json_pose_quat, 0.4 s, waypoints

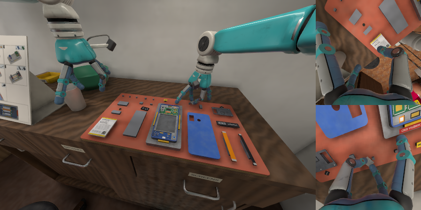R 565 -50 31, -3 7 -100, 88 47 0, 11, tips 0 -12 123, 79 0 120, 0 12 123, -79 0 120. L 399 281 142, -1 0 -100, 2 -100 0, 57, tips 0 35 123, 96 0 108, 0 -35 123, -96 0 109. Base. Camera 161 19 291, 78 18 -60, 22 -98 0
{"right": {"position": [0.565, -0.050, 0.031], "rotation": [0.031, -0.516, -0.856, -0.020], "gripper": 0.011, "thumb": [0.000, -0.012, 0.123], "index": [0.079, 0.000, 0.120], "middle": [0.000, 0.012, 0.123], "ring": [-0.079, 0.000, 0.120]}, "left": {"position": [0.399, 0.281, 0.142], "rotation": [0.002, 1.000, 0.008, -0.003], "gripper": 0.057, "thumb": [0.000, 0.035, 0.123], "index": [0.096, 0.000, 0.108], "middle": [0.000, -0.035, 0.123], "ring": [-0.096, 0.000, 0.109]}, "base": [0.000, 0.000, 0.000]}

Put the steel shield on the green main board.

{"right": {"position": [0.539, -0.025, 0.061], "rotation": [0.023, -0.381, -0.924, -0.010], "gripper": 0.000, "thumb": [0.000, -0.001, 0.117], "index": [0.076, 0.000, 0.122], "middle": [0.000, -0.005, 0.114], "ring": [-0.076, 0.000, 0.122]}, "left": {"index": [0.097, 0.000, 0.108], "middle": [0.000, -0.036, 0.123]}, "base": [0.001, 0.000, 0.001]}
